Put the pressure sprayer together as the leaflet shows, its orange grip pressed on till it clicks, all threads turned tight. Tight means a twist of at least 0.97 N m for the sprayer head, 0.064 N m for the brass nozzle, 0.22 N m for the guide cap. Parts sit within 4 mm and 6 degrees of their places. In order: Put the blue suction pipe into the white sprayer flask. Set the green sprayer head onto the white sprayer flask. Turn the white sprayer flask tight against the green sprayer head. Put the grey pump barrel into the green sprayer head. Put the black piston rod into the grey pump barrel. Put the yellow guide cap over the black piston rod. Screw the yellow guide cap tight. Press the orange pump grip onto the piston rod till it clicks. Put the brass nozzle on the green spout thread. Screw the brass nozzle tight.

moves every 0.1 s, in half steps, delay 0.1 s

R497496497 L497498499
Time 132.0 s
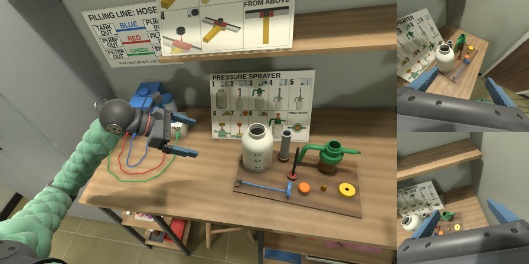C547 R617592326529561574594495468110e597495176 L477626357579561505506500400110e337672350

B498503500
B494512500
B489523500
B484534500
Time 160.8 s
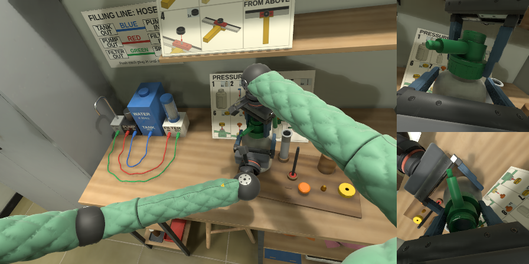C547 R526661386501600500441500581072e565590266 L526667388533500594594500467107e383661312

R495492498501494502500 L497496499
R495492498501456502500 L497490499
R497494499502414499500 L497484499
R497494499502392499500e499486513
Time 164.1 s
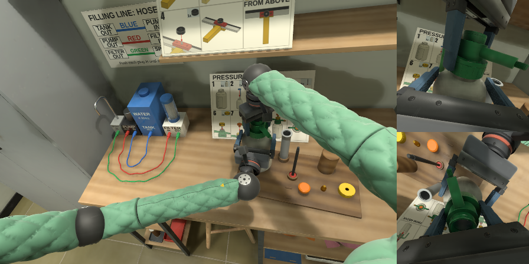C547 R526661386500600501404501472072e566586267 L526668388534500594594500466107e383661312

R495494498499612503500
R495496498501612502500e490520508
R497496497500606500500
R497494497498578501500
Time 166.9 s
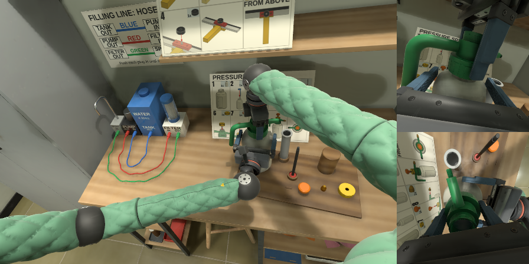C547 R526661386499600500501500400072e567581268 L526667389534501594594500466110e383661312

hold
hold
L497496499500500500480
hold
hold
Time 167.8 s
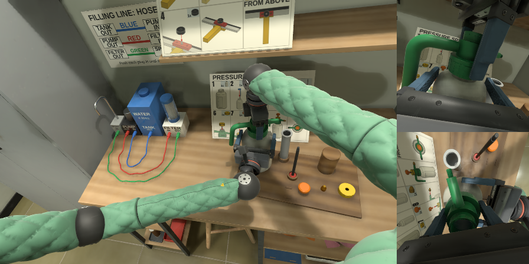C547 R526661386499600500496500400072e567581268 L526667388534501594594500466107e383661312

R496496500500608500500e491518510
R497494499500610500500
R497494499500610500500
R497496497498610501500e491518510
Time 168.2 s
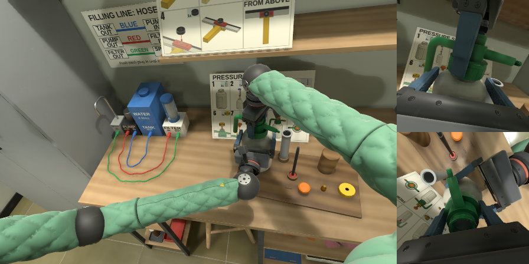C547 R526661386500600501429501430072e567584267 L526667389534501594594500466107e383661312

R497496499498612501500
R497494499500612500500 L497496499
R497494499500612500500
R497496497500610500500e491516510
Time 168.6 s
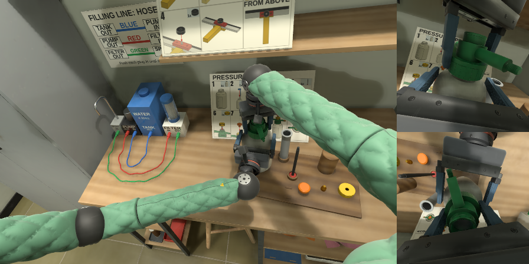C547 R526661386500600501400500503072e566587267 L526667388534501594594499466107e383662312

R495494498500610500500
R495494498500594500500
R496494500500564500500
R497494499500534500500
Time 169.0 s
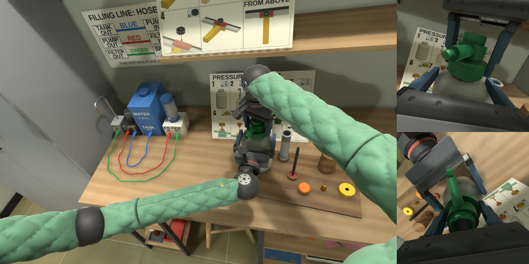C547 R526661386501600501429500570072e565590266 L526668388534501594594499466107e383662312

R497494499500516500500
L499496498503498501510
hold
R495494498500476500500 L497492497
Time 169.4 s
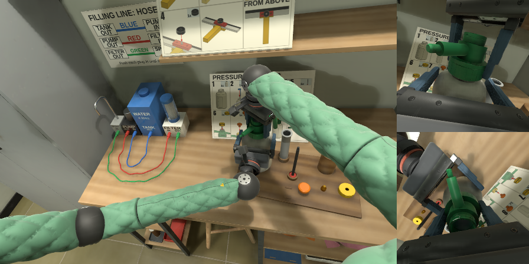C547 R526661386501600501441500581072e565591266 L526668389533500594594499467109e383662312

R496494500500434500500e497492514 L496486500500500500500
R496494500500402500500 L496486500
R497494499500390500500 L497490499
R497494497500390500500e498488511
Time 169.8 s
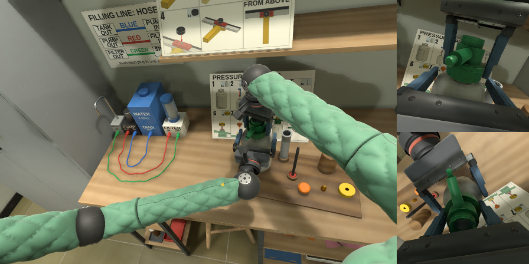C547 R526661386500600501414500551072e565589267 L526666389533500594594500467110e383662312

R497494497502392499500
R497494499502390499500
R497496497501390497500e497490514
R496494500502390499500
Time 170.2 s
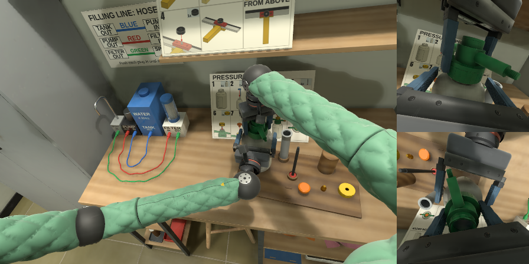C547 R526661386500600501403500474072e566586267 L526666388533500594594500467110e383661312

R496494500502388499500
R497494497500390500500e496490517
R497494497500392500500
R497494499502410499500 L497498499
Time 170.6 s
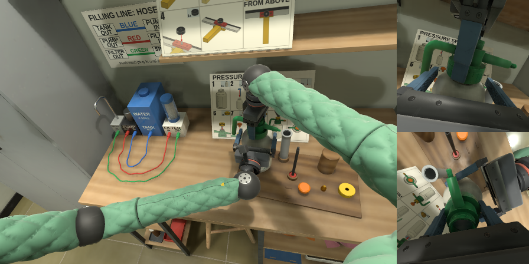C547 R526661386499600500452500412072e567583268 L526666388533500594594500467110e383661312

R497494499502440499500 L497504499
R497494497502466499500 L497506497
R497494497500486500500
R497494497499494498500
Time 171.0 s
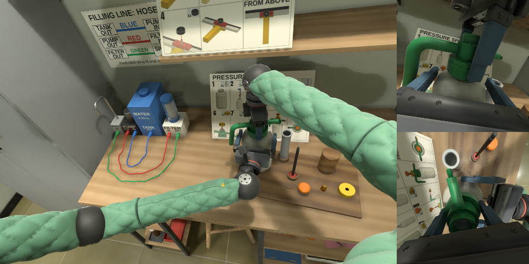C547 R526661386499600501499501400072e567582268 L526667388533500594594500467110e383661312

R497494499
R497494499500500500500
R497494499
L497496499500500500480
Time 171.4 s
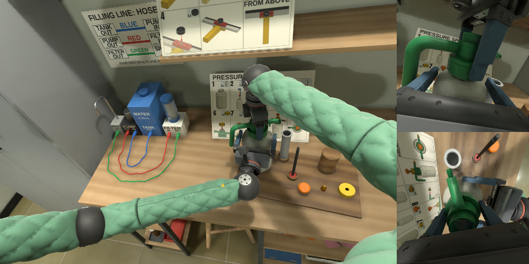C547 R526661386499600500501500400072e567581268 L526667388533500594594500467110e383661312

hold
hold
hold
hold
